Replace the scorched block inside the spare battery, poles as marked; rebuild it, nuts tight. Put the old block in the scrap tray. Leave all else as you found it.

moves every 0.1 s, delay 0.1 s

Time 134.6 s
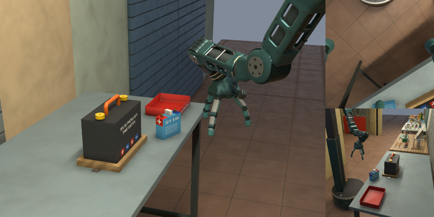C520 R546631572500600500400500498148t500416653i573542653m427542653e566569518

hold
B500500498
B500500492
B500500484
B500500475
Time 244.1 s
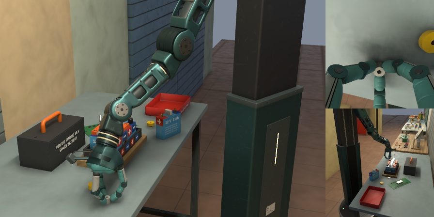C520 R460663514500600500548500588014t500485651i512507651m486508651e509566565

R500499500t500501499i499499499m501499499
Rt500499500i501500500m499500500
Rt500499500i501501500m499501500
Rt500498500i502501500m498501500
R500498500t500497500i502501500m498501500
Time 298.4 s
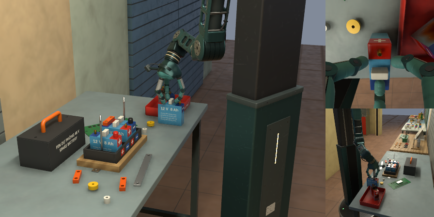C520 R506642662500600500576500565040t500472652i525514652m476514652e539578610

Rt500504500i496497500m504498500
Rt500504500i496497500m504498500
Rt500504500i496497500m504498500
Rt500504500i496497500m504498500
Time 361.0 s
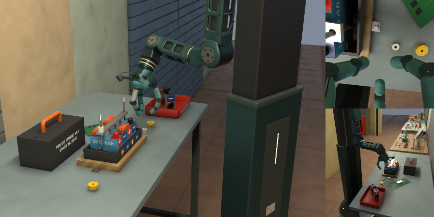C520 R483645630500600499564501577039t500472652i524514653m476514652e541579598

R499536522501498500500
R499528512
R500518505501499500500
R500509501
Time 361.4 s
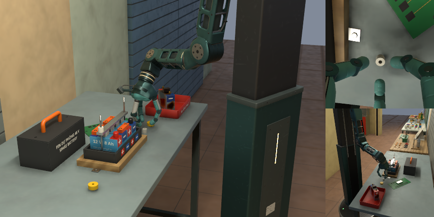C520 R482657637500600500563500578039t500472652i524514653m476514652e536579604

hold
hold
hold
R500506500
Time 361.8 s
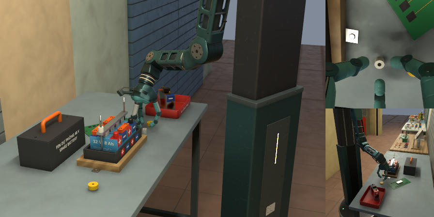C520 R482658637500600500563500578039t500472652i524514653m476514652e535579604

R500512499
R500513500
R500511500
R500506500
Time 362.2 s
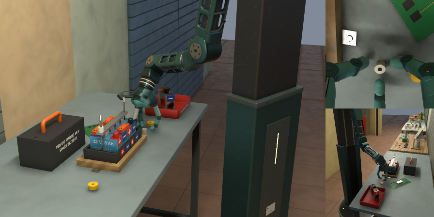C520 R482663637500600500563500578039t500472652i524514653m476514652e534578606

hold
hold
Rt500502500i497499500m502499500
Rt500508500i493496500m506496500
Rt500511500i490494500m510495500
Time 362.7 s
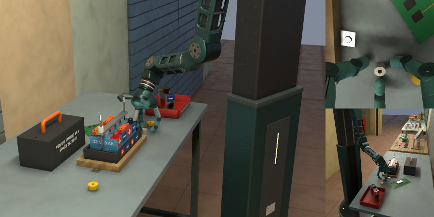C520 R482663636500600500563500578035t500475652i522513653m478513652e534578606

Rt500511500i490494500m510494500
Rt500501500i497498499m502499500
Rt500505498i493496496m506497497
Rt500503500i497498500m503498500
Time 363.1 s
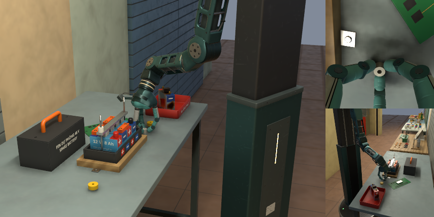C520 R482663636500600500563500578017t500483652i513508651m485509652e534578606

Rt500503499i497498499m503498499
Rt500505498i494496497m507496497
Ri492496496m508496496
hold
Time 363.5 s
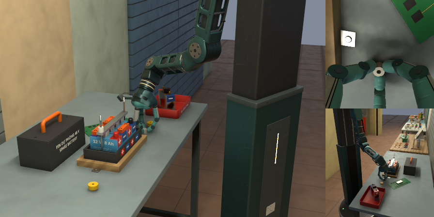C520 R482663636500600500563500578013t500484652i512507651m487508652e534578606

R500497500
R500492500
R500484500
R499476499500501499500
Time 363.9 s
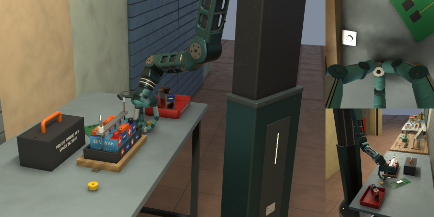C520 R482660636500600500563500578013t500484652i512507651m487508652e535579605

R497465497500503500500
R496456494500504500500
R494451492500504500500
R493451491499504500500
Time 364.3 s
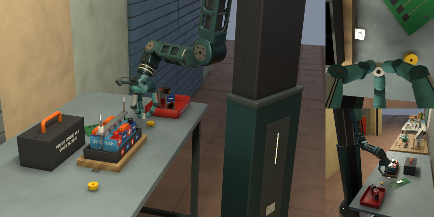C520 R481642634500600501566500575013t500484652i512507651m487508652e539579600

R490452489499504500500
R487453486500504499500
R483456481500504499500
R481460476500504500500
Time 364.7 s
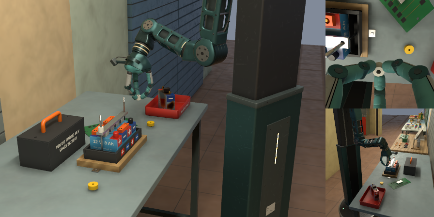C520 R475622628500600501571499571013t500484652i512507651m487508652e538579600

R479467474499504500500
R478474474499504500500
R482486479
R487496485500502500500
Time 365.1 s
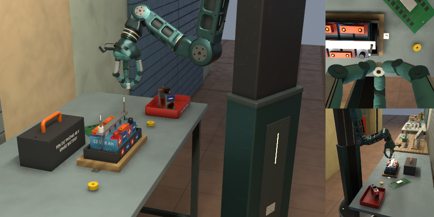C520 R467611618500600500574500567013t500484652i512507651m487508652e534579601

R493504492
R498508497
hold
R500502500
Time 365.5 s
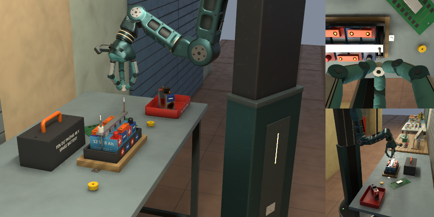C520 R465614616501600500575499566013t500484652i512507651m487508652e534579600

hold
hold
R500506501500500501500
R500512501
R501514501
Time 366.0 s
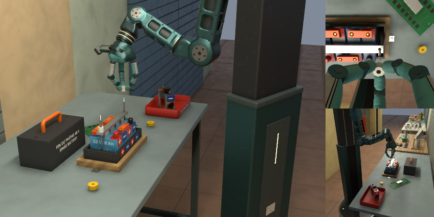C520 R465614616500600500575500566013t500484652i512507651m487508652e534579600

R500513501
R500511501
R500507500
R500504500
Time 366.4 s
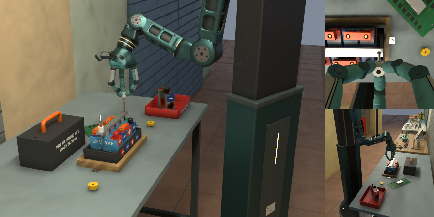C520 R465620616500600500575500566013t500484652i512507651m487508652e536579599

hold
hold
Ri494496497m506496497
R500500500
R500504500
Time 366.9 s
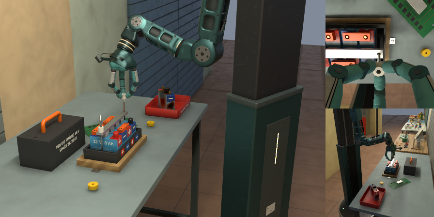C520 R465621616500600500575500566013t500484652i512507652m487508652e536579599

R500509500
R500511500
R500509500
R500505500
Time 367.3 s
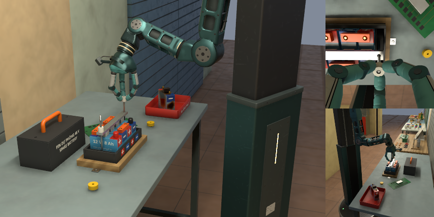C520 R465624616500600500575500566013t500484652i512507652m487508652e537579599

Ri494495497m506495497
Ri494495497m505495497
Ri494495497m505495497
R500500500i494495496m505495496
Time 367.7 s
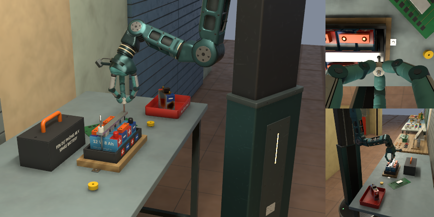C520 R465625616500600500575500566013t500484652i512507652m487508652e537579599

R500505500i494495496m505495496
R500512500i494495496m505495497
R500517500i495495497m505495498
R500518500i495495497m505495498
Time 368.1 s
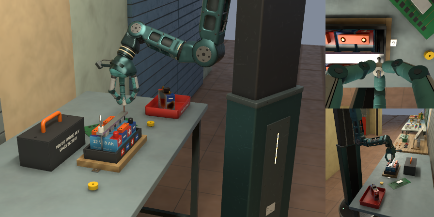C520 R465628616500600500575500566013t500484652i511507651m487508651e537579599

R500514500i495495496m505495497
R501510500i495495497m506495497
Ri495495497m505495497
Ri495495497m505495497
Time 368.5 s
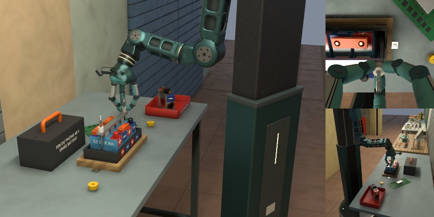C520 R465634616500600500575500566013t500484652i512507651m487508652e538579598

Ri494495497m505495497
Ri494495497m505495497
Rt500504498i496496498m504496498
R500500500t500501499i499499499m501499499
R500499500t500499500i501500500m499500500
Rt500499500i501501500m499501500
Rt500498500i502501500m498501500
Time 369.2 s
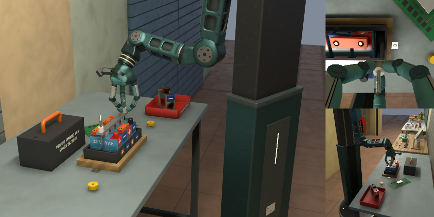C520 R465634616500600500575500566015t500483652i513507652m486508652e538579598

Rt500497500i502501500m498501500
R499498500t500494500i506503500m495503500
R500491500t500489500i511506500m490506500
R500482500t500485501i515509501m486508501
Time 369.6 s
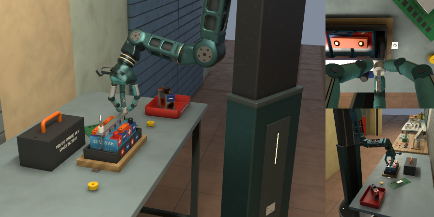C520 R465632616500600500575500566028t500476652i518511652m481511652e537579598

R500469500t500486501i514508501m487507501
R499461501500501500500t500491500
R498464504499503500500
R495475509499505500500
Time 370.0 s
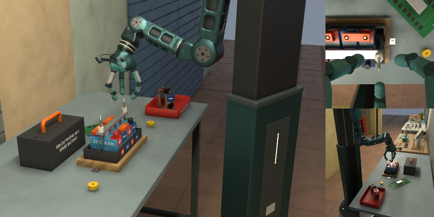C520 R465618617499600500576501565057t500463653i532518653m469518653e535579600

R489491520500509499500
R482504531500513499500
R478518537500516500500
R477527540500518500500
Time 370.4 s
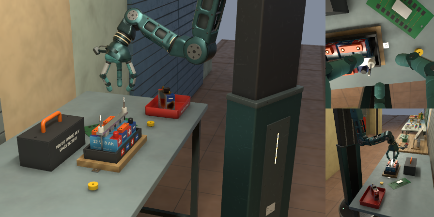C520 R458619628500600499586501551058t500462652i532518653m468518653e528578605

R479535538501518500500
R480539535501519500500
R482543532501519500500
R483545530501518501500
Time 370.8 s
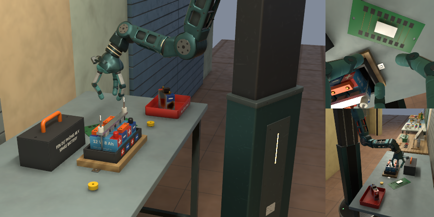C520 R450635643501600499597499526058t500462652i532519653m468518653e521575611

R486544525501517501500
R489540519501515501500
R494531510501511501500
R498521504501506501500
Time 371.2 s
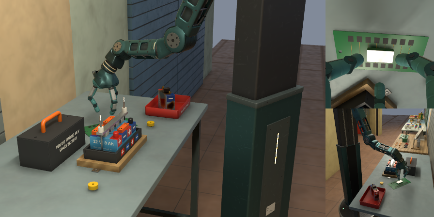C520 R445651652500600499600500504058t500462652i532519653m468518653e513571617

R500510500
hold
R500501499500500500500
hold
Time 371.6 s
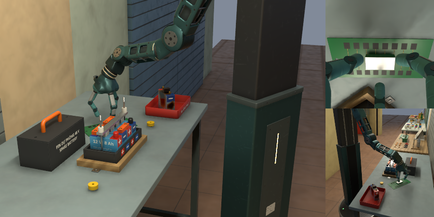C520 R445654652500600500600500502058t500462652i532519653m468518653e512571617

R500500500
hold
R500501500
R500505500
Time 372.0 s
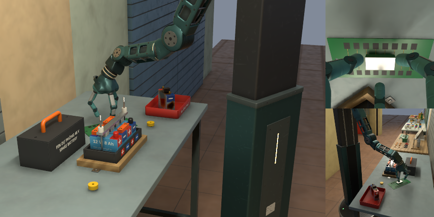C520 R445654652500600500600500502058t500462652i532519653m468518653e512571617

R500510500500501500500
R500515500
R500518500500501500500
R500516501
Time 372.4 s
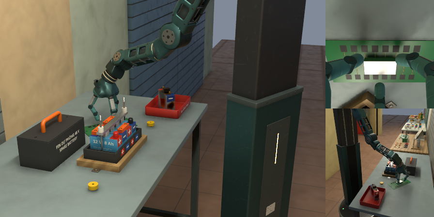C520 R445660652500600500600500501058t500462652i532519653m468518653e509569619

R500511501500501500500
R501506500
hold
hold
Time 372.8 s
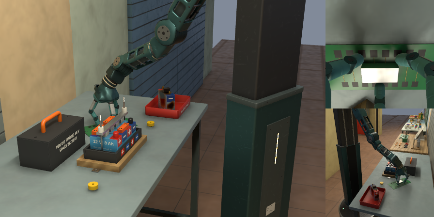C520 R445663652500600500600500500058t500462652i532519653m468518653e507567621

hold
Rt500503500i497498500m503498500
Rt500508500i492496500m505497500
Rt500511500i495497500
Rt500505500i495497500m505497500
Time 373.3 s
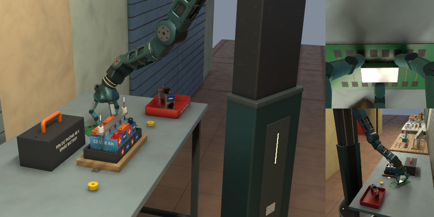C520 R445663652500600500600500500049t500468652i528516653m471517653e507567621

Rt500504500i496498500m505497500
Rt500502499i496498498m504498498
Rt500506498i492496497m508496497
Rt500508497i490494495m511494495
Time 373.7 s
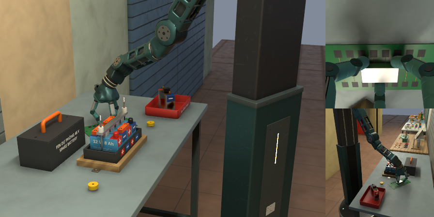C520 R445663652500600500600500500040t500473652i524514652m474515652e507567621

Ri491495497
R500496500m512493495
R500493500m512493496
R500491500m511493496
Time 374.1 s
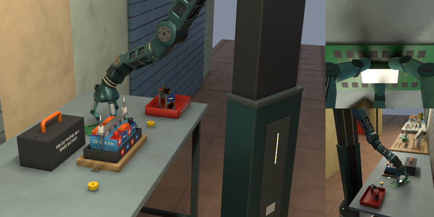C520 R445662652500600500600500500037t500475651i522512651m474515652e508568620

R499490501t500506498i492495497
R499488500
R500488500
R500492500i493496497
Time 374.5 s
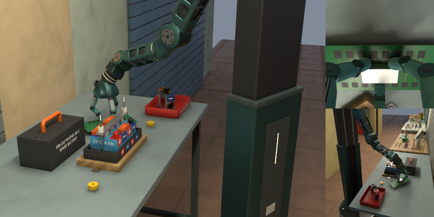C520 R445657652500600500600500500036t500476651i521512651m474515653e511570618

hold
hold
hold
R501492499500498500500
R501483498500496500500
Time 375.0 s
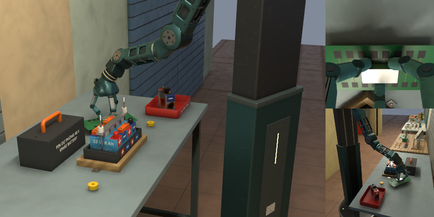C520 R445656652500600500600500501036t500476651i521512651m474515653e512570618

R501472494500493500500
R502463488500491500500
R503456483500489500500
R504453480499488499500
